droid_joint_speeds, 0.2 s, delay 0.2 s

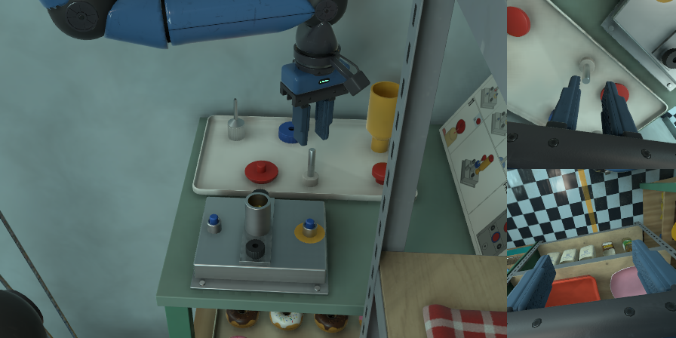R joints 20 -12 119 0 -107 -20, 341 -310 161, 0 0 -100, 0 100 0, 94. L joints 12 18 75 0 -94 108, 535 316 115, -1 -1 -100, -86 -51 1, 28. Torso joints 845. Base. Camera 518 -504 682, -7 78 -62, 100 9 -1

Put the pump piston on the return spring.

[-0.01, 0.00, 0.00, 0.00, 0.00, 0.01, 0.00, 0.01, 0.01, -0.02, 0.00, 0.01, -0.01, 0.70, 0.000, 0.000, 0.000, 0.00]
